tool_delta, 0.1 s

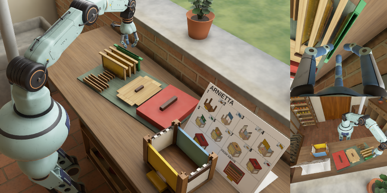R -98 975 1559, 0 100 -1, 69 1 73, 31, tips 0 -24 147, 20 12 147, -20 12 147. Base. Camera 1131, 0 66 75, 100 0 0

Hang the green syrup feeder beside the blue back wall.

R503503516499501500499i500500500m500500500 B500500500
